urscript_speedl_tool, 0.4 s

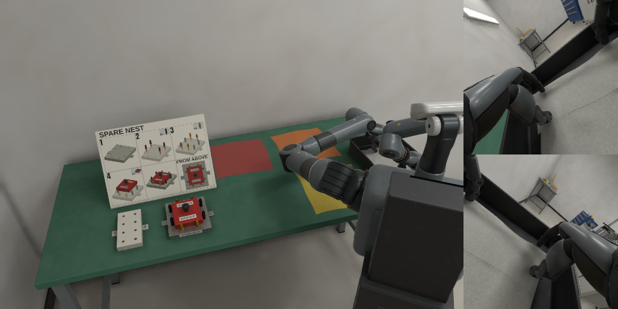R 665 931 1138, 20 98 5, 95 -21 22, 29, tips 17 15 124, 26 78 125, 6 44 75, -13 40 67. L 613 931 1326, 20 98 5, -95 21 -22, 29, tips 17 -15 123, 26 -78 125, 6 -44 75, -13 -40 66. Base. Camera 1778, -3 58 82, 100 6 0

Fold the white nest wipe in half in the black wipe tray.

speedl(in_tool([-0.001, 0.027, 0.006, 0.00, 0.00, 0.00]), a=5) # right
rq_move(177) # right
set_thumb([0.000, 0.000, 0.000]) # right
set_index([0.000, 0.000, 0.000]) # right
set_middle([0.000, 0.000, 0.000]) # right
set_ring([0.000, 0.000, 0.000]) # right
speedl(in_tool([0.000, -0.011, 0.003, 0.00, 0.00, 0.00]), a=5) # left
rq_move(177) # left
set_thumb([0.000, 0.000, 0.000]) # left
set_index([0.000, 0.000, 0.000]) # left
set_middle([0.000, 0.000, 0.000]) # left
set_ring([0.000, 0.000, 0.000]) # left
set_base([0.000, 0.000, 0.000])
